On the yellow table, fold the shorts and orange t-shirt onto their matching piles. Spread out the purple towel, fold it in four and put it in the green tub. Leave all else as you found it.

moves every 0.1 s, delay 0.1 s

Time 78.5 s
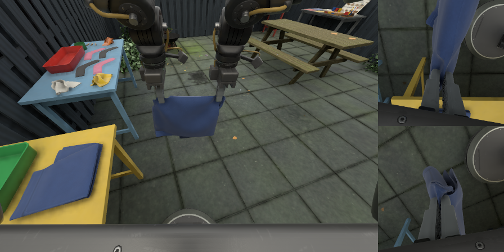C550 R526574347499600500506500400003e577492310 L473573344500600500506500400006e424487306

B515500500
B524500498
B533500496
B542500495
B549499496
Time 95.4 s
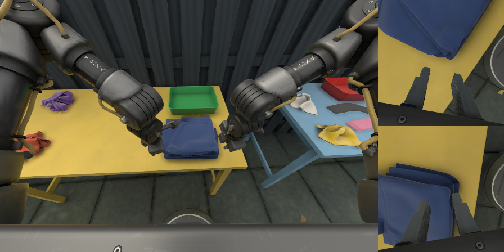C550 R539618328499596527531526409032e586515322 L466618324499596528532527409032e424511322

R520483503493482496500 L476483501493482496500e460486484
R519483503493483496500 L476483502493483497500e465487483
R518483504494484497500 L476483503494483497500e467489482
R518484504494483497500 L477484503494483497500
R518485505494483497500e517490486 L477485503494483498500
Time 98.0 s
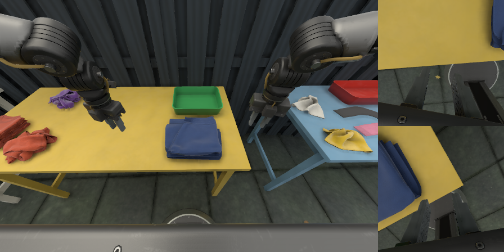C550 R566597335500600500595500470032e615505301 L429596330500600500596500471032e381502300

R499499500 B503500538
L499499499 B504500545
B504500550
R499500500 B505500556
B505500560
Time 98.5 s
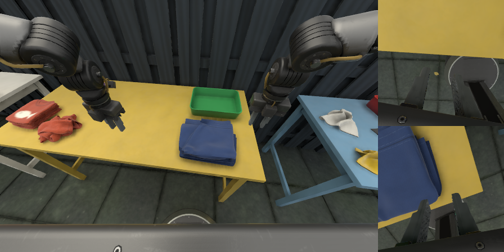C550 R566596335500600500595500470032e616505300 L428596330500600500596500471032e382502300

R499500500500499500500 B505500565
B506500568
B506500572
B507500577
R499500500 B507500580
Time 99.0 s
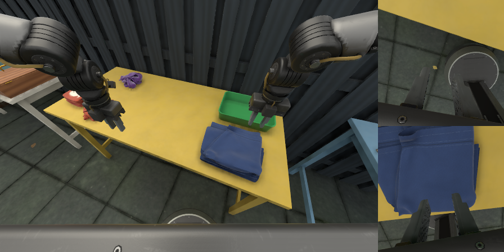C550 R566596335500600500596500471032e616505299 L428596330500600500596500471032e382502301

L499500499 B507501583
B507501583
B507501585
B507501585
B507501586
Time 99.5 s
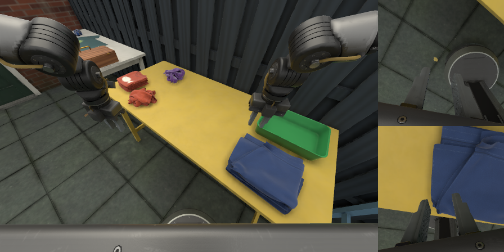C550 R566597335500600500596500471032e616505298 L428596329500600500596500471032e383502301

B508501586
B507501586
B507501583
B507501582
B507501579
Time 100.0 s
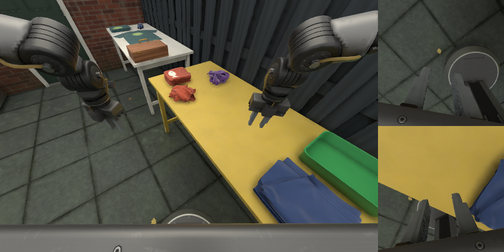C550 R566597335500600500596500471032e616505299 L428596329500600500596500471032e383502301

B506501578
L500500500 B506501574
B506501569
B506501565
B505501561
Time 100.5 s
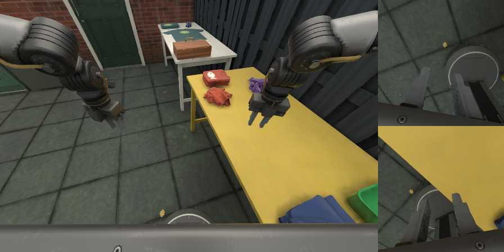C550 R566596335500600500596500471032e616505299 L428597330500600500596500471032e382503301

L501500500 B504500556
B504500550
B504500546
R501500500 B503500541
R501500500 B503500535
